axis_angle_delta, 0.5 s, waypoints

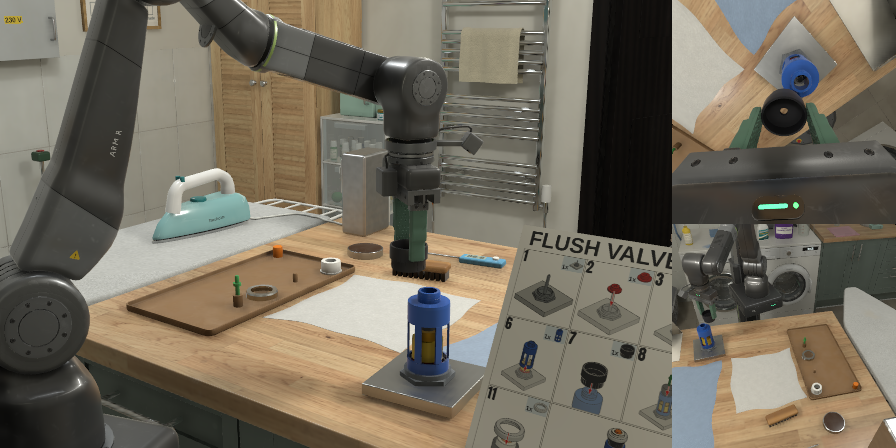R 409 -366 1069, 0 1 -100, -81 -58 -1, 53. Base. Camera -639 -662 1395, 90 35 -26, 36 -93 -1

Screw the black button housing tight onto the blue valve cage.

position: -0.9 -3.3 -1.6; rotation: -0.99 0.16 -0.06 0.3; gripper: 4.9
base: 0.0 0.0 0.0
